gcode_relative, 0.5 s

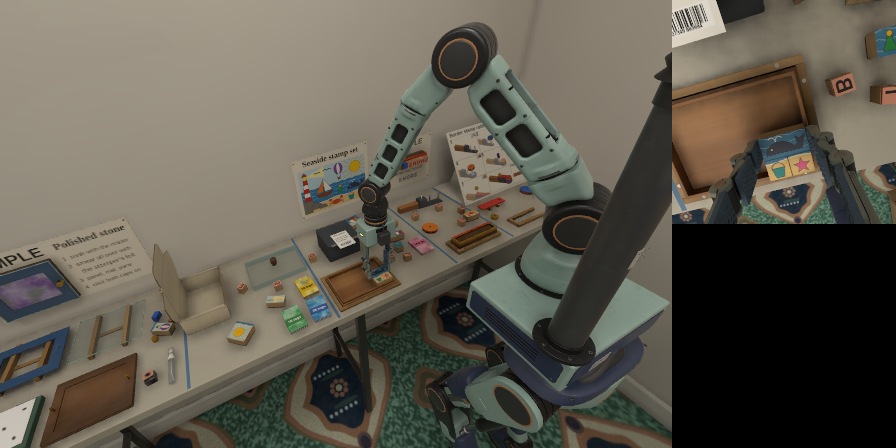R 385 225 846, 0 0 -100, 0 -100 0, 55. Base. Camera -219 574 1519, 76 -29 -58, -42 -90 -11

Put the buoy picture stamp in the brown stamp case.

G91 G1 X0.0 Y0.0 Z-0.4 A0.0 B0.0 C0.0 S69.6
